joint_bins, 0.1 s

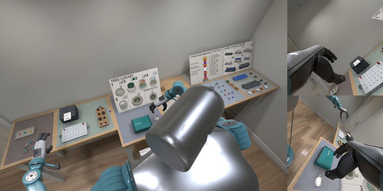R joints 41 28 -30 112 68 -92 -26, 425 -113 202, 0 0 -100, 22 98 0, 60, tips 15 10 124, 21 84 125, 4 84 125. L joints -18 49 31 87 124 -24 -73, 460 581 195, 71 -1 -71, -71 2 -71, 60, tips 15 -9 124, 21 -84 125, 4 -84 125. Torso joints 360. Base. Camera -39 176 966, 62 -24 -75, -36 -93 0

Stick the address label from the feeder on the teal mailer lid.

128 129 129 127 129 128 127 159 128 128 128 128 128 128 128 128 128 127 129 127 130 127 130 129 160 128 128 128 128 128 128 128 128 128 128 127 145 120
